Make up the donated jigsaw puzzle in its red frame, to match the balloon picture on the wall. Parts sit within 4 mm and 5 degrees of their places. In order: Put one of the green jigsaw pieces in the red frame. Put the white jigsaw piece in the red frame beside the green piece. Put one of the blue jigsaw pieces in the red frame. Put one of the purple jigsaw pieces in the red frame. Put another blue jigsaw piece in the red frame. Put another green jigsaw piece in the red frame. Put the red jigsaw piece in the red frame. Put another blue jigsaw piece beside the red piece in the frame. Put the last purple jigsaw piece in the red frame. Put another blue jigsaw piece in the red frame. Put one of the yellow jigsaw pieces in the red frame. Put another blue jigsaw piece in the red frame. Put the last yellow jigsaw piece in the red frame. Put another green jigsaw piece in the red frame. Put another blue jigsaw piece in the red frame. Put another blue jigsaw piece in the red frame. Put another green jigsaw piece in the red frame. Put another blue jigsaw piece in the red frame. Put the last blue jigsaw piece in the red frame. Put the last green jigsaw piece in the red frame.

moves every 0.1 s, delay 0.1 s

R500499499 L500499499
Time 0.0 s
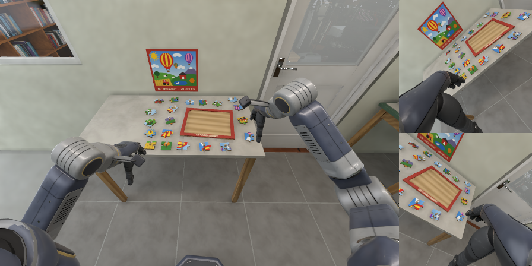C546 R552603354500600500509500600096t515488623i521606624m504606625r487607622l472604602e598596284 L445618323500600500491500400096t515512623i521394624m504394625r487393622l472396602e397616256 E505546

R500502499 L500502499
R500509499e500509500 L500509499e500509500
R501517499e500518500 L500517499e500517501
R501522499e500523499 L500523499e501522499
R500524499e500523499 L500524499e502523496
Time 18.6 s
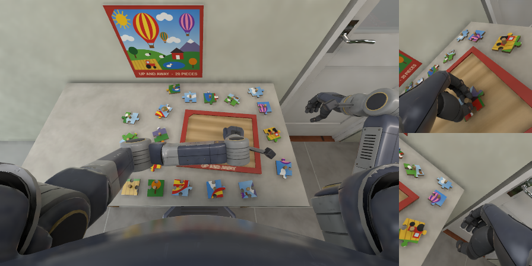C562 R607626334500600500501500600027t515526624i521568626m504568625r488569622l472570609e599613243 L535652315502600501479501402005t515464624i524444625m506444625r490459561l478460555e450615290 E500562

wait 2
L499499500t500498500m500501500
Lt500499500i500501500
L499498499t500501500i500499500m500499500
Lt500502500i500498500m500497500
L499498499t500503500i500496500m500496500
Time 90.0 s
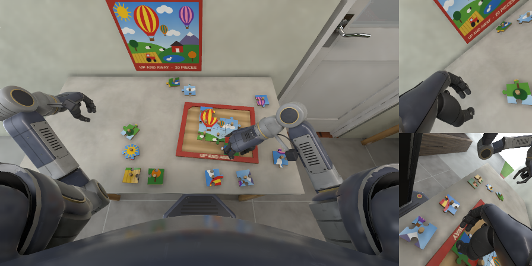C563 R535640300500600499402500482026t515526624i524567625m506567625r490540566l479539559e595617246 L393625334500600500499500400026t515474624i524432625m506433625r490460566l479460559e417624257 E500562

B455493500
R500501504499500500500 B466494500
B479496500
hold
R500501502
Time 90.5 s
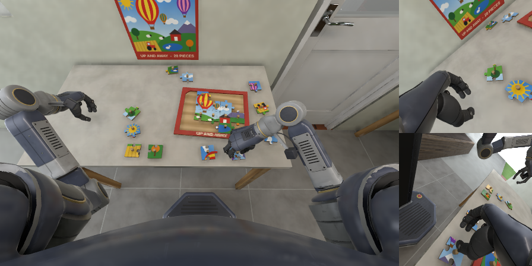C562 R535640302500600499402499482026t515526624i524567625m506567625r490540566l479539559e594617250 L393625336500600500499500400026t515474624i524432625m506433625r490460566l479460559e417624260 E500562

hold
hold
hold
hold
hold
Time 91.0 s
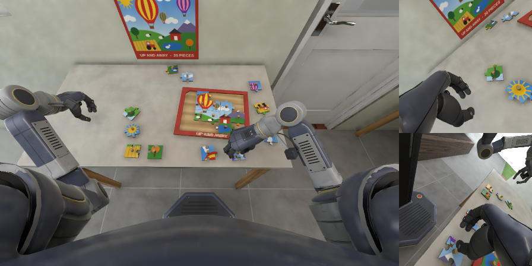C563 R535641301500600499402499482026t515526624i524567625m506567625r490540566l479539559e595617248 L393625335500600500499500400026t515474624i524432625m506433625r490460566l479460559e417624258 E500562

hold
hold
hold
R503502502500503500500
R506505505501506500500
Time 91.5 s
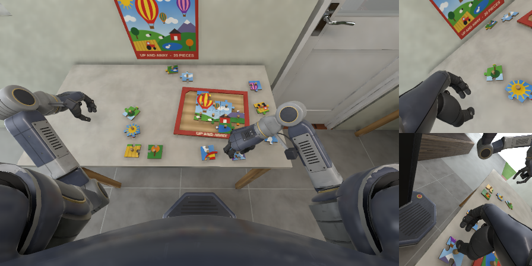C562 R535641301500600499402499482026t515526624i524567625m506567625r490540566l479539559e595617248 L393625335500600500499500400026t515474624i524432625m506433625r490460566l479460559e417624258 E500562

R508509509501508500500
R510512512501510500500
R508514510501509500500
R505514507500506500500
R503508503500503500500
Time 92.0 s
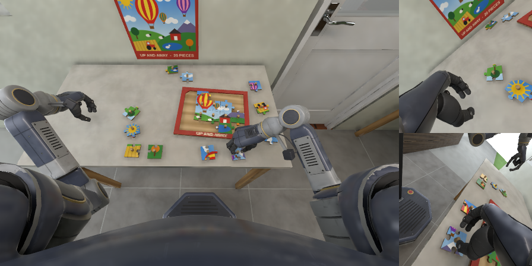C562 R539646306500600500400500497026t515526624i524567625m506567625r490540566l479539559e592619244 L393625335500600500499500400026t515474624i524432625m506433625r490460566l479460559e417624258 E500562

R501502500
hold
hold
R500506499t500503500i500496500m500496500
R501511500t500511500i500489500m500489500
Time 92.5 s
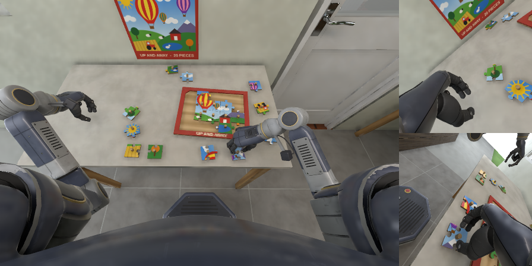C562 R539648307500600500400500500026t515526624i524567625m506567625r490540566l479539559e592620243 L393625335500600500499500400026t515474624i524432625m506433625r490460566l479460559e417624258 E500562

R501511499
R500508499t500502500i499499500m500499500
R500504499t500503499i499498499m500499499r500500498l500500498
Rt500503499m500498499r500500497
Rl501500497
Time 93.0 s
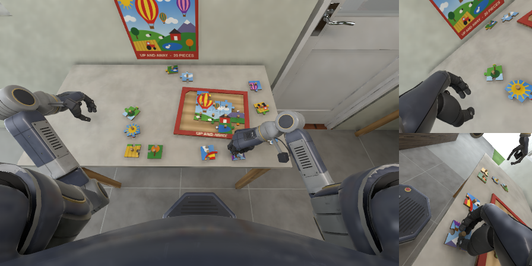C562 R539653307500600500400500500011t515534624i523559625m506559625r490540565l479539559e590620242 L393625335500600500499500400026t515474624i524432625m506433625r490460566l479460559e417624258 E500562

Rr500500497
Rr500501498l500501498
hold
hold
R500498499
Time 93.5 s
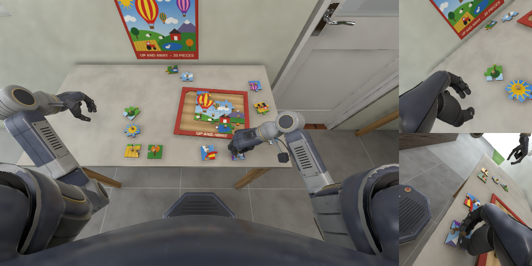C562 R539653307500600500400500500007t515536624i523557625m506557625r491541561l479540555e590620241 L393625335500600500499500400026t515474624i524432625m506433625r490460566l479460559e417624258 E500562

R500491499r499500499
R501483500500501500500
R501478506500506500500
R501477512500512500500
R502480520500519500500
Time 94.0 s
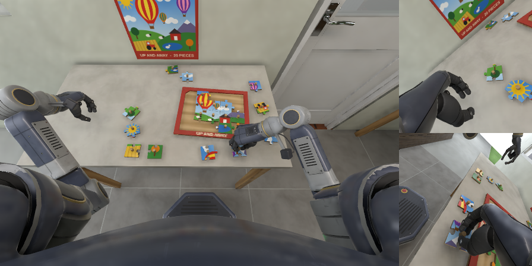C562 R540646310500600500400500506007t515536624i523557625m506557625r490541561l478540555e591620244 L393625335500600500499500400026t515474624i524432625m506433625r490460566l479460559e417624258 E500562

R504485527500525500500
R504492531501528500500
R504498533501530500500
R504500533500531500500
R504500534500532499500e494502511
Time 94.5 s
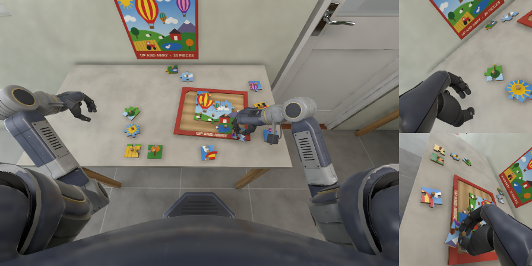C562 R542640326499600500416500554007t515536624i523557625m506557625r490541561l478540555e589621248 L393625335500600500499500400026t515474624i524432625m506433625r490460566l479460559e417624258 E500562

R504500534501532499500e495501513
R505499534501531500500
R505499533501531500500
R504500534501531499500
R504500534501532499500
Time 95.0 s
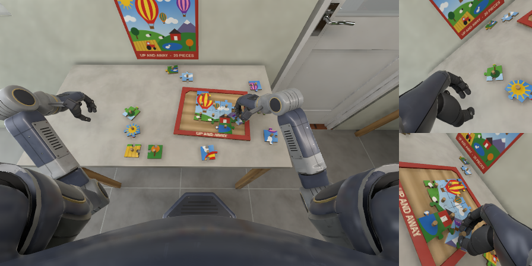C562 R544640345499600499462501593007t515536624i523557625m506557625r490541561l478540555e586621257 L393625335500600500499500400026t515474624i524432625m506433625r490460566l479460559e417624258 E500562

R504500533501531499500
R504502531501529500500
R504504528501527500500e494491529
R504506521501520499500
R503509514501513499500
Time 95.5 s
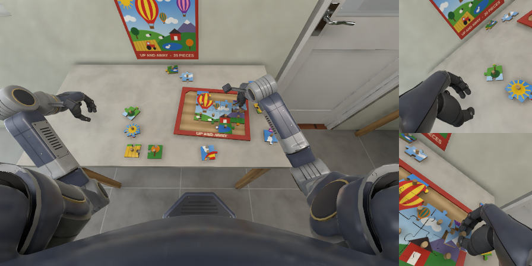C563 R546642363499600500516500599007t515536624i523557625m506557625r490541561l478540555e582618273 L393625335500600500499500400026t515474624i524432625m506433625r490460566l479460559e417624258 E500562

R501513506500507500500
R501515501
R501511499
hold
R500501499
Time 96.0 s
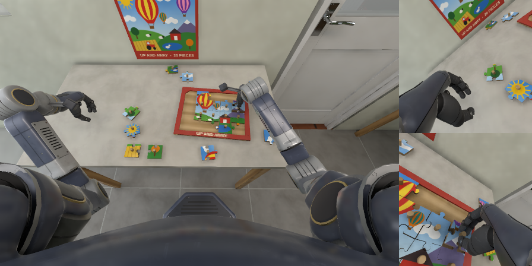C562 R546648365500600500525500597007t515536624i523557625m506557625r490541561l478540555e580618275 L393625335500600500499500400026t515474624i524432625m506433625r490460566l479460559e417624258 E500562

hold
hold
hold
R500500497501498499500
R500501497501497499500
R501502498
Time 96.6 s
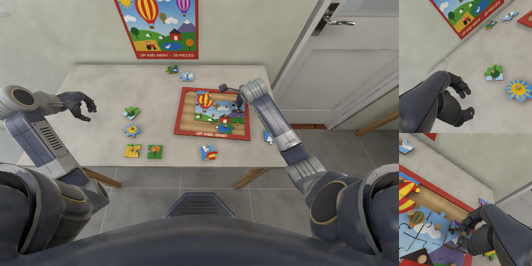C563 R546648365500600500523500597007t515536624i523557625m506557625r490541561l478540555e580619274 L393625335500600500499500400026t515474624i524432625m506433625r490460566l479460559e417624258 E500562

R501503499
R501504499
R501505499
R501505499
R500504500
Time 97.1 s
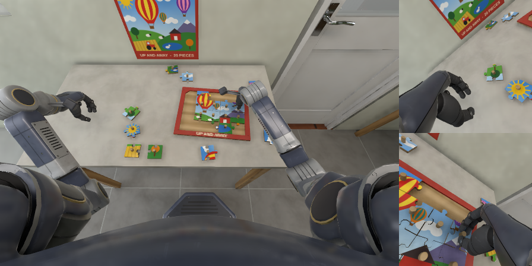C563 R546650365501600500522499598007t515536624i523557625m506557625r490541561l478540555e579619273 L393625335500600500499500400026t515474624i524432625m506433625r490460566l479460559e417624258 E500562

hold
hold
hold
Rt500501500
R501499499t499500500m500499500
Rt500498500i500502500m500502500
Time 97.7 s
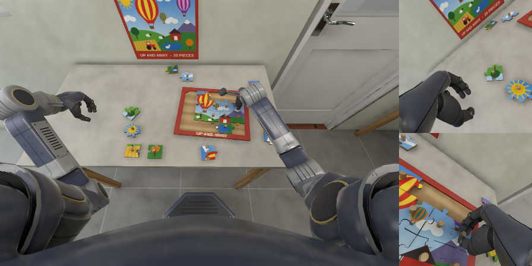C562 R546652365501600500522499598007t515536624i523557625m506557625r490541561l478540555e579620273 L393625335500600500499500400026t515474624i524432625m506433625r490460566l479460559e417624258 E500562

Rt500497500i500503500m500503500
R500497499t500496500i500505500m500505500
R500495499500499500500t500494500i500507500m500508500r500500502l500500501
R500489499t500494500i500507500l500500502
R502483499500501500500i500505501m500505501r500499503
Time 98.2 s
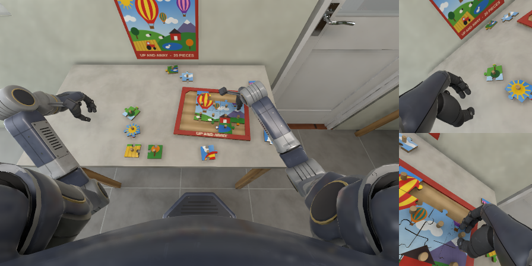C562 R546650365501600500521500598019t515530624i523564625m507564625r490541561l478540556e579619273 L393625335500600500499500400026t515474624i524432625m506433625r490460566l479460559e417624258 E500562

R510480499500506500500r500499503l500500502
R520481500500513500500r500500502e506493507
R533488502500521501500t500499501r500500502e505494506
R543496503500527500500l501500501e502497504
R546506502500529500500e501499503
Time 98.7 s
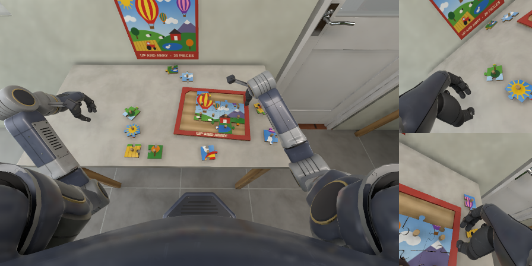C562 R558642366500600500545500589026t515526624i523567626m507567626r490540565l478540558e581617276 L393625335500600500499500400026t515474624i524432625m506433625r490460566l479460559e417624258 E500562

R544511502500527500500l501499501
R534513501500521500500
R522513500500514500500
R511509499500507500500
hold
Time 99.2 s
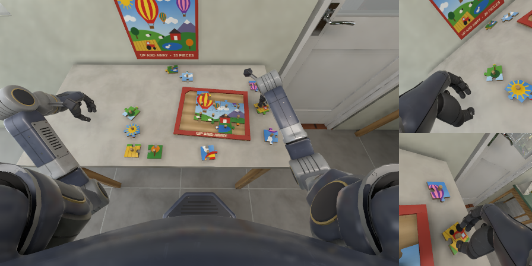C563 R576648367500600500576500565027t515526625i523567626m507567626r490540566l479539559e581617277 L393625335500600500499500400026t515474624i524432625m506433625r490460566l479460559e417624258 E500562

hold
hold
hold
R500505500t500505500i500495500m500495500
R500511500t500506500i500489500m500489500
R500511499t500506500i500494500m500494500
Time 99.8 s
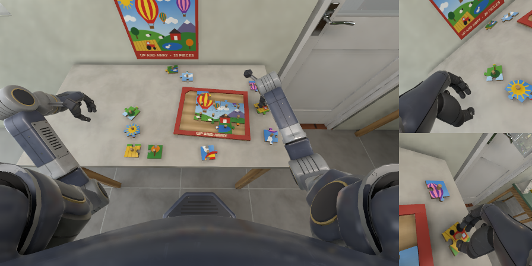C562 R576650367500600500576500565022t515528625i523565626m507565626r490540566l479539559e581617277 L393625335500600500499500400026t515474624i524432625m506433625r490460566l479460559e417624258 E500562

R500508499t500506500i500494500m500494500
R500504499t500505500
R500501499t500503499i500497499m500497499
Rt500505498i500496498m500497498r500501498l500500498
Rt500502499i500499499m500499499r500501500l500500501
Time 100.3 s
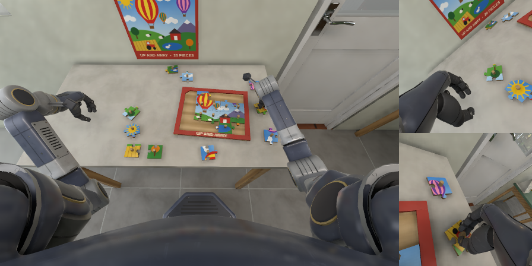C562 R576653367500600500576500565007t515535625i523557625m507557626r490540566l479539559e580618276 L393625335500600500499500400026t515474624i524432625m506433625r490460566l479460559e417624258 E500562

Rt500501500l500500501
Rt500504499i500499500m499498499r500500499l501500500
Rr500500497l501500497
R500498499
R500491499r500500497l500500498
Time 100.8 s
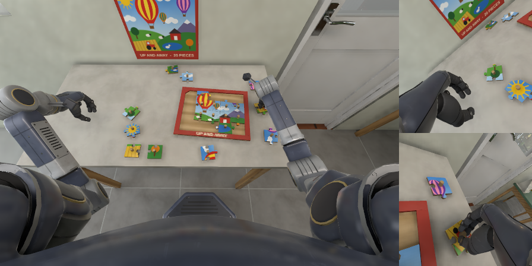C563 R576653367500600500576500565005t515536624i524556625m506557625r490540564l479539558e580618276 L393625335500600500499500400026t515474624i524432625m506433625r490460566l479460559e417624258 E500562

R500483499r500501498l500501498
R495477497500495499500t500503499
R489476495500488500500e507496500
R482480492500481500500e508498495
R476485490499475500500
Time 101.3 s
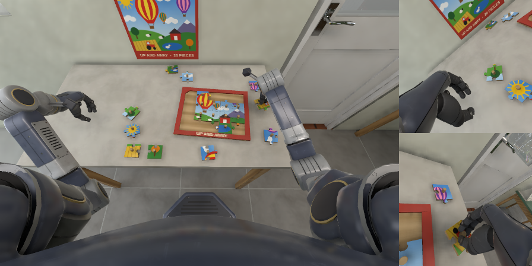C563 R572643366500600500568499574005t515537624i524556625m506557625r490541561l479540555e582617276 L393625335500600500499500400026t515474624i524432625m506433625r490460566l479460559e417624258 E500562

R472492489499471500500
R471498489500470500500
R471500489500469500500
R471500489500469501500e505502490
R471499489500469501500e507499493
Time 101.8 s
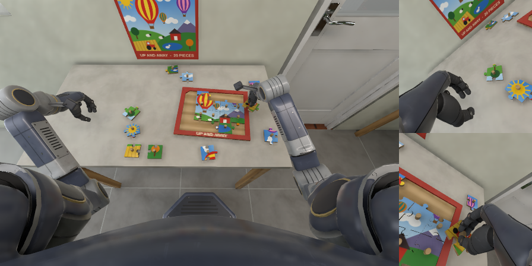C562 R556640360501600500517500599005t515537624i524556625m506557625r490541561l479540555e583619270 L393625335500600500499500400026t515474624i524432625m506433625r490460566l479460559e417624258 E500562

R471499488500469500500i499498499r500500499e507498497
R471500488500469500500e507497500
R471500489500469501500e507495504
R471499489500469501500e506493507
R471499489500470500500e506491511
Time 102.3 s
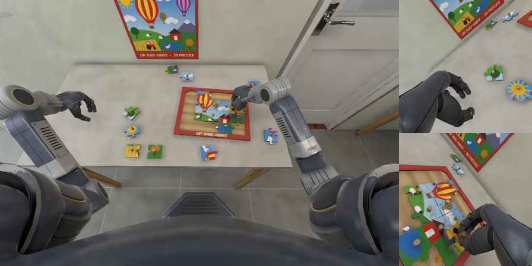C562 R540640354500600500458500591005t515536624i524556625m506556625r490541561l479540555e587617268 L393625335500600500499500400026t515474624i524432625m506433625r490460566l479460559e417624258 E500562

R471500489500470500500
R471500489499469500500
R471500489499469501500
R471499489500469501500
R471499489500469500500
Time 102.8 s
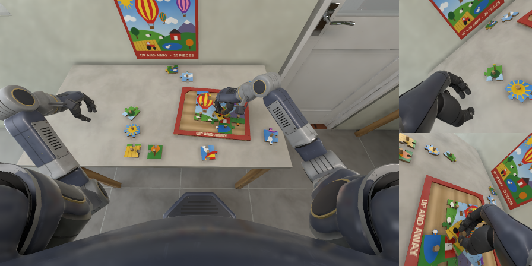C562 R523640349500600500414501551005t515536624i524556625m506556625r490541561l479540555e589612276 L393625335500600500499500400026t515474624i524432625m506433625r490460566l479460559e417624258 E500562

R471499488500469500500
R470499488500469501500
R471500489500470501500e485485528
R473502490500472500500e483485526
R476504490500474500500e480488523
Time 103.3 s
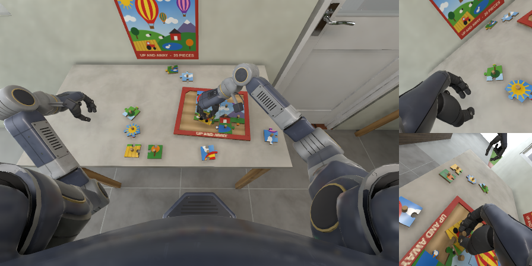C563 R506641343500600500400500494005t515536624i524556625m506556625r490541561l479540555e584605291 L393625335500600500499500400026t515474624i524432625m506433625r490460566l479460559e417624258 E500562

R482506492500480501500
R488509495500487501500
R495513497500494500500
R499515498
R501510499
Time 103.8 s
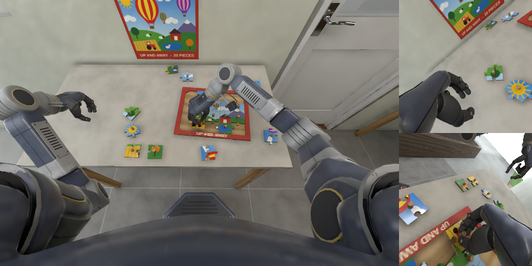C563 R499646340500600500406500467005t515536624i524556625m506556625r490541561l479540555e575602298 L393625335500600500499500400026t515474624i524432625m506433625r490460566l479460559e417624258 E500562

R501504499
hold
hold
hold
R502500499500497502500
R503501499500495504500
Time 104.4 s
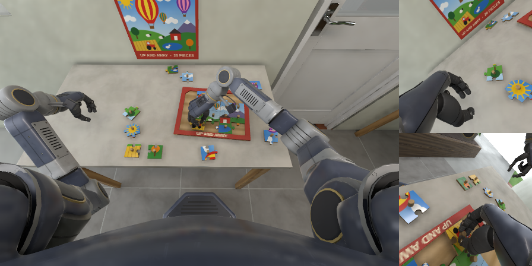C563 R499648340500600500405500468005t515536624i524556625m506556625r490541561l479540555e575603297 L393625335500600500499500400026t515474624i524432625m506433625r490460566l479460559e417624258 E500562

R502502499
R501503499
R501504499500499500500
R501505499
R501505499t499502500m501498500
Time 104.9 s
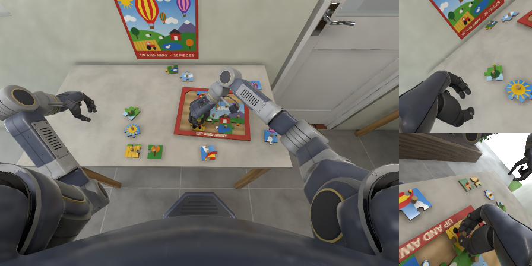C563 R499650340497600500407497463005t515536624i524556625m506556625r490541561l479540555e575604297 L393625335500600500499500400026t515474624i524432625m506433625r490460566l479460559e417624258 E500562

R501504499
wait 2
Rm500499500
R501499499t500501500i500499500
Rt500499500i500501500m500501500
Rt500498500i500502500m500502500
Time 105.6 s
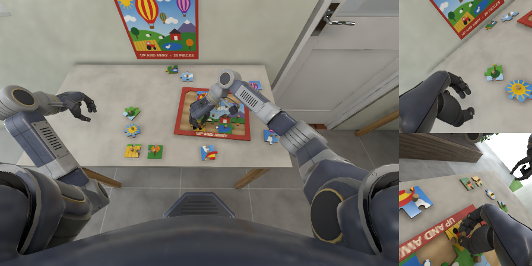C563 R499652340497600499407497463006t514535625i524556625m507556626r490541561l479540555e574604296 L393625335500600500499500400026t515474624i524432625m506433625r490460566l479460559e417624258 E500562

R500498499t500496500i500504500m500504500
R500495499t500495500i500505500m500505500
R501488499t500492500i500508501m500509500r500500502l500500502
R501482497i500507501r500499503
R503480488501504500500t501496500i500505500r500499504e512498496
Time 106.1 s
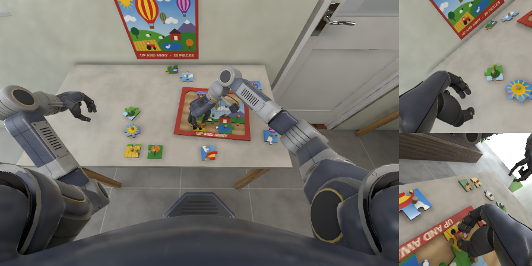C563 R499648340497600500407497463021t514528625i524564625m507565626r490541562l479540556e575604297 L393625335500600500499500400026t515474624i524432625m506433625r490460566l479460559e417624258 E500562

R507482477500508499500l500500502
R512490463500512499500r500500502
R514498452500515499500
R514505449499516499500r500500501l500499501
R513511451499516498500e510527443
